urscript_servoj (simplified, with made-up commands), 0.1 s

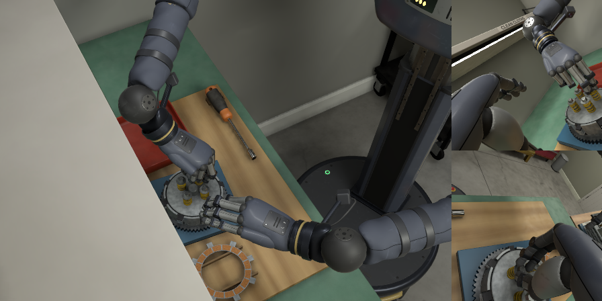R joints 63 43 -77 66 113 -76 -95, 539 -245 112, 0 1 -100, -29 96 1, 6, tips 16 36 123, 24 56 125, 6 57 125, -10 43 57, -22 42 52. L joints 45 10 -46 63 103 -45 -71, 611 -91 184, 15 -60 -78, -19 76 -62, 96, tips 15 12 123, 21 -106 124, 4 -106 125, -13 -107 122, -28 -104 102. Torso joints 858. Base. Camera 999 203 1117, -44 -36 -82, -63 78 0
right: servoj([1.0949, 0.7567, -1.3509, 1.1464, 1.9782, -1.3200, -1.6498])
right: rq_move(240)
right: set_thumb([0.016, 0.036, 0.123])
right: set_index([0.024, 0.056, 0.125])
right: set_middle([0.006, 0.057, 0.125])
right: set_ring([-0.010, 0.043, 0.057])
right: set_little([-0.022, 0.042, 0.052])
left: servoj([0.7833, 0.1825, -0.8058, 1.1050, 1.8047, -0.7913, -1.2430])
left: rq_move(0)
left: set_thumb([0.015, 0.012, 0.123])
left: set_index([0.021, -0.106, 0.124])
left: set_middle([0.004, -0.106, 0.125])
left: set_ring([-0.013, -0.107, 0.122])
left: set_little([-0.028, -0.104, 0.102])
set_torso([0.858])
set_base([0.000, 0.000, 0.0000])

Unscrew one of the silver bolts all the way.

right: servoj([1.0850, 0.7826, -1.3426, 1.1906, 1.9621, -1.2751, -1.5720])
right: rq_move(227)
right: set_thumb([0.016, 0.033, 0.123])
right: set_index([0.024, 0.059, 0.125])
right: set_middle([0.006, 0.059, 0.125])
right: set_ring([-0.010, 0.042, 0.058])
right: set_little([-0.022, 0.041, 0.052])
left: servoj([0.7835, 0.1827, -0.8073, 1.1077, 1.8031, -0.7898, -1.2400])
set_base([0.000, 0.000, 0.0001])
